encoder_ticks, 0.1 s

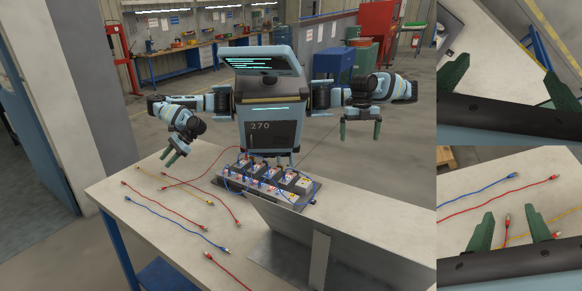R joints 146 74 -123 135 -133 106 97, 432 -463 143, 39 -68 -62, -73 -64 24, 46. L joints 137 77 -84 132 -77 101 -124, 371 336 208, 20 0 -98, 0 100 0, 110. Torso joints 419. Base. Camera 1346 -41 686, -88 -17 -45, -14 99 -10
3705,2895,648,3588,537,3257,3149,46,3609,2922,1092,3550,1169,3193,641,110,419,0,0,2048

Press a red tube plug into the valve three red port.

3624,2888,620,3580,434,3248,3289,46,3609,2922,1092,3550,1169,3193,641,110,419,0,0,2048
